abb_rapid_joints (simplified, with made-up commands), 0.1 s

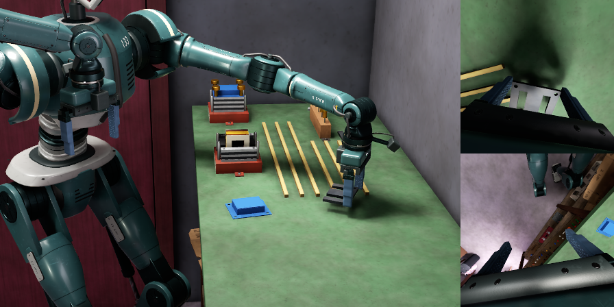R joints -20 133 42 134 -50 73 -118, 291 -198 1051, 0 0 -100, 0 100 0, 110. L joints 76 27 -75 39 -104 86 26, 625 321 839, 0 0 -100, 28 -96 0, 96. Torso joints 358. Base. Camera 1407 -1104 1623, -58 71 -39, 77 64 0
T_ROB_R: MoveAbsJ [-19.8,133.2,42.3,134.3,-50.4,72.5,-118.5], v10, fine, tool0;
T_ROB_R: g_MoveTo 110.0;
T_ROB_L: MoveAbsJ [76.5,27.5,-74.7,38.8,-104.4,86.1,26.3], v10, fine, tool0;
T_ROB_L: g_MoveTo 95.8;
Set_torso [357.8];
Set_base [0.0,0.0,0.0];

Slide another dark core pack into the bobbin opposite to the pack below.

T_ROB_R: MoveAbsJ [-19.8,133.1,42.2,134.3,-50.4,72.5,-118.5], v40, fine, tool0;
T_ROB_L: MoveAbsJ [76.6,27.3,-74.7,38.5,-104.4,86.2,26.1], v20, fine, tool0;
T_ROB_L: g_MoveTo 82.5;
Set_base [-4.5,5.3,-0.4];
